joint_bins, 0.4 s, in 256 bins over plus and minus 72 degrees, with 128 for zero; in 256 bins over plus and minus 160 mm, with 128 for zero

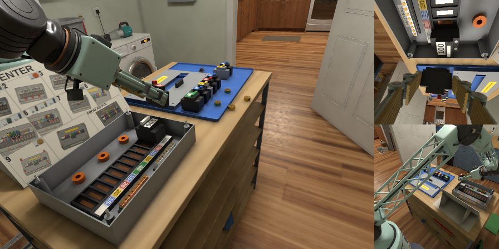R joints 20 53 85 52 66 -135, 906 -65 1051, 11 72 -68, -99 15 0, 75. Torso joints 220. Base. Camera 1305 -487 1312, -46 69 -55, 86 51 -9

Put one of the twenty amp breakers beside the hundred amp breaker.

137 145 103 123 159 120 95 128 128 128 128
